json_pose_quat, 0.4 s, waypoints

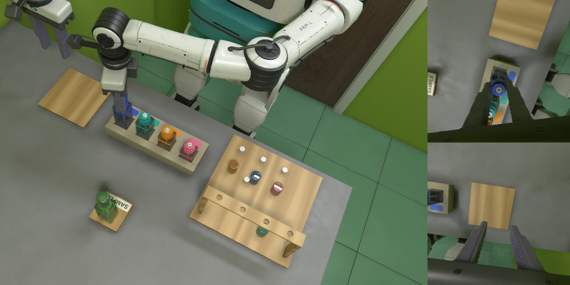R 433 -324 188, 0 0 -100, 6 -100 0, 47. L 447 -121 142, 0 0 -100, -88 -47 0, 29. Base. Camera 869 256 1008, -46 -13 -88, -49 86 13
{"right": {"position": [0.433, -0.324, 0.188], "rotation": [0.000, 1.000, 0.031, -0.001], "gripper": 0.047}, "left": {"position": [0.447, -0.121, 0.142], "rotation": [0.001, 0.858, -0.514, 0.000], "gripper": 0.029}, "base": [0.000, 0.000, 0.000]}

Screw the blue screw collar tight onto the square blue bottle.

{"left": {"position": [0.447, -0.122, 0.141], "gripper": 0.044}}
